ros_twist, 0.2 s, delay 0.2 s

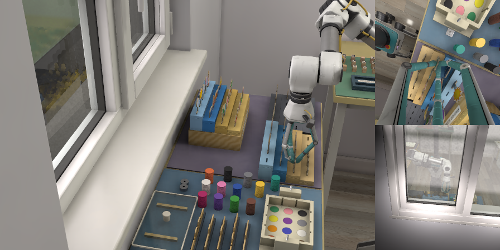R 515 176 56, -4 3 -100, 100 -2 -4, 0, tips 0 -8 199, 4 2 199, -2 3 198. Base. Camera 453 1395 937, 26 -80 -54, -95 -31 0

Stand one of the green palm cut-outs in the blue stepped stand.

twist: {linear: {x: 0.000, y: 0.000, z: 0.000}, angular: {x: 0.00, y: 0.00, z: 0.00}}
gripper: {position: 0.007}
thumb: {thumb_x: 0.000, thumb_y: -0.006, thumb_z: -0.001}
index: {index_x: 0.006, index_y: 0.002, index_z: -0.002}
middle: {middle_x: 0.000, middle_y: 0.000, middle_z: 0.000}
cmd_vel: {linear: {x: 0.000, y: 0.000}, angular: {z: 0.00}}
